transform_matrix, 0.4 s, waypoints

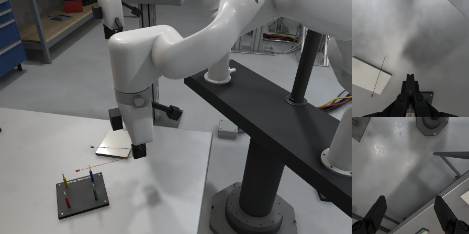R 546 -309 178, 0 0 -100, 0 100 0, 89. L 665 145 75, 0 0 -100, 15 99 0, 0. Camera 857 659 553, -41 -71 -58, -87 50 0
right matrix: -1.000 0.002 0.001 0.546 0.002 1.000 0.000 -0.309 -0.001 0.000 -1.000 0.178; gripper: 0.089
left matrix: -0.988 0.152 -0.004 0.665 0.152 0.988 0.004 0.145 0.004 0.004 -1.000 0.075; gripper: 0.000

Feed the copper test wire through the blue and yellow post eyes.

left matrix: -0.988 0.152 -0.004 0.675 0.152 0.988 0.004 0.143 0.004 0.003 -1.000 0.075
